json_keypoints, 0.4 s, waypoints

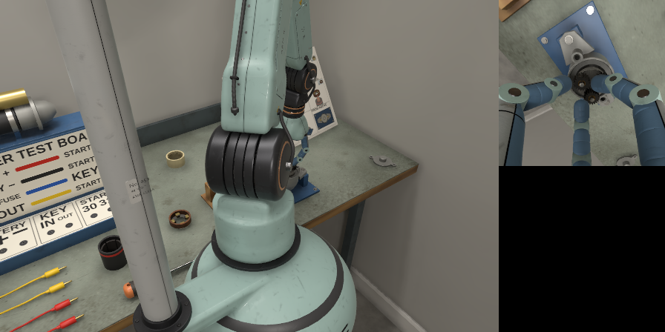R 218 -277 127, 4 4 -100, 49 -87 -1, 24, tips 0 -21 146, 17 10 147, -17 9 147. Base. Camera -446 292 744, 67 -45 -59, -56 -83 -1
{"arm": {"points": [213.5, -280.7, 246.9, 207.4, -257.3, 127.3, 229.1, -295.7, 126.8], "thumb": [0.0, -20.8, 146.2], "index": [17.2, 9.8, 147.0], "middle": [-17.1, 9.5, 146.5]}, "base": [0.0, 0.0, 0.000]}

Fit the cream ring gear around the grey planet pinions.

{"arm": {"points": [228.0, -277.4, 276.9, 209.5, -233.9, 157.5, 254.7, -313.8, 156.6], "thumb": [0.0, -43.8, 146.2], "index": [38.2, 21.8, 146.0], "middle": [-38.1, 22.5, 146.5]}, "base": [0.0, 0.1, 0.000]}
